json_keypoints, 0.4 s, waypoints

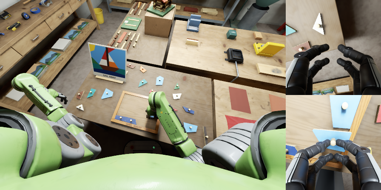R 319 -68 67, 0 0 -100, 1 -100 0, 9, tips 18 -12 146, 18 12 146, -18 8 144, -18 -7 144. L 387 562 110, 0 0 -100, -84 54 0, 18, tips 18 17 146, 18 -17 146, -18 -16 146, -18 16 146. Base. Head 0 62. Camera 97 2 788, 47 0 -88, 0 -100 0
{"right": {"points": [319.5, -68.0, 187.0, 319.2, -53.5, 67.0, 319.4, -82.4, 67.0], "thumb": [18.4, -12.4, 146.0], "index": [18.4, 12.4, 145.6], "middle": [-18.4, 8.1, 143.8], "ring": [-18.4, -6.9, 144.3]}, "left": {"points": [386.1, 562.0, 229.8, 370.7, 571.9, 109.8, 402.4, 551.7, 109.9], "thumb": [18.4, 16.6, 146.1], "index": [18.4, -17.0, 146.2], "middle": [-18.4, -16.4, 146.2], "ring": [-18.4, 16.5, 146.2]}, "base": [0.0, 0.0, 0.000], "head": [0.005, 1.081]}

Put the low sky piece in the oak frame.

{"right": {"points": [319.7, -68.5, 178.9, 319.0, -58.1, 59.0, 319.1, -78.1, 58.9], "thumb": [18.4, -8.5, 144.7], "index": [18.4, 6.7, 143.5], "middle": [-18.4, 7.6, 143.7], "ring": [-18.4, -7.1, 143.9]}, "left": {"points": [385.9, 562.0, 229.9, 370.5, 571.9, 109.9, 402.2, 551.7, 110.0], "thumb": [18.4, 16.1, 146.1], "index": [18.4, -17.1, 146.2], "middle": [-18.4, -16.7, 146.3], "ring": [-18.4, 16.7, 146.3]}, "base": [0.1, 0.0, 0.000], "head": [0.007, 1.079]}
